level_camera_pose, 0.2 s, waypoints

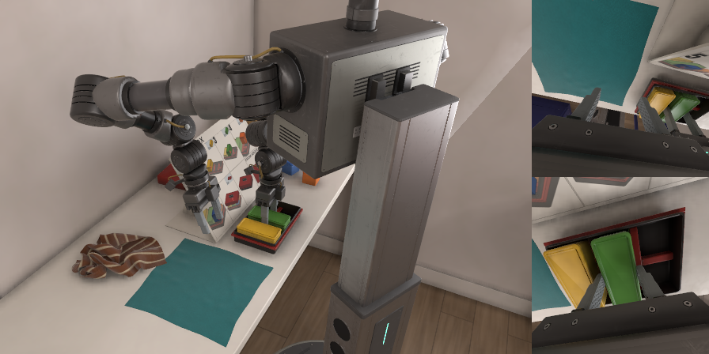R 32 920 1202, 0 100 0, 42 0 91, 55. L -132 843 1063, 27 95 -13, 42 1 91, 66. Base. Camera 977, 1 54 84, 100 -2 0
R508730550500600500542500591055 L467711516527595487542501591066 B500500500

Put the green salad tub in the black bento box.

R508730550500600500543500591068 L467711516528595487542500591066 B499500500
